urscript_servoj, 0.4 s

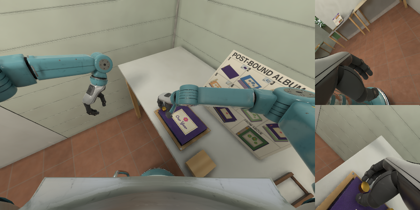R joints 75 33 -91 113 38 -61 55, 458 -37 881, 0 0 -100, 82 58 0, 32, tips 16 22 124, 24 67 126, 6 69 125. L joints 97 38 -107 87 102 -108 -162, 431 287 928, 0 0 -100, 86 -52 0, 33, tips 15 -23 124, 24 -70 125, 7 -71 126. Torso joints 314. Base. Head 0 54. Camera 138 0 1360, 58 0 -81, 0 -100 0
servoj([1.3079, 0.5675, -1.5963, 1.9637, 0.6672, -1.0636, 0.9610]) # right
rq_move(171) # right
set_thumb([0.016, 0.022, 0.124]) # right
set_index([0.024, 0.067, 0.126]) # right
set_middle([0.006, 0.069, 0.125]) # right
servoj([1.6893, 0.6607, -1.8695, 1.5213, 1.7869, -1.8868, -2.8245]) # left
rq_move(168) # left
set_thumb([0.015, -0.023, 0.124]) # left
set_index([0.024, -0.070, 0.125]) # left
set_middle([0.007, -0.071, 0.126]) # left
set_torso([0.314])
set_base([0.000, 0.000, 0.0000])
set_head([0.0013, 0.9480])

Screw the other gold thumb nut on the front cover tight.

servoj([1.2976, 0.5617, -1.5869, 1.9727, 0.6405, -1.1044, 1.0128]) # right
rq_move(203) # right
set_thumb([0.015, 0.029, 0.124]) # right
set_index([0.024, 0.064, 0.126]) # right
set_middle([0.006, 0.061, 0.125]) # right
servoj([1.6893, 0.6604, -1.8694, 1.5221, 1.7871, -1.8868, -2.8235]) # left
set_base([0.000, 0.000, 0.0001])
